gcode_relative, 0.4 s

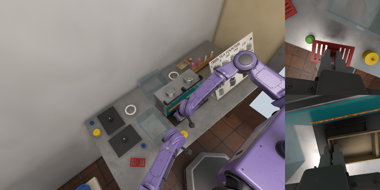R 468 15 66, 25 -3 -97, -9 -100 1, 8. L 374 208 111, 16 2 -99, 15 -99 0, 11. Base. Camera 219 380 1004, 48 -27 -83, -65 -75 -13

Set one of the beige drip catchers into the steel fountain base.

T1 G91 G1 X8.4 Y2.6 Z-0.5 A0.0 B0.0 C0.0 S6.1
T2 G91 G1 X-0.6 Y0.1 Z0.2 A0.0 B0.0 C0.0 S8.2
